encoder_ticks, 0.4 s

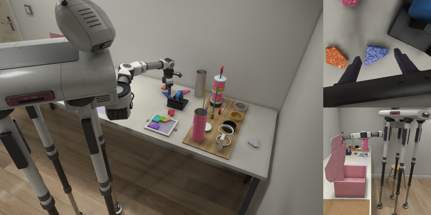R joints -81 89 102 60 84 80 26, 648 507 47, -1 -2 -100, -9 -100 2, 74. Torso joints 668. Base. Camera 195 -863 1003, 22 76 -61, 96 -28 0
1131,3061,3208,2726,3003,2958,2348,74,668,0,0,2048

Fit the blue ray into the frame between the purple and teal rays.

1142,3044,3217,2707,3012,2942,2355,74,668,0,0,2048
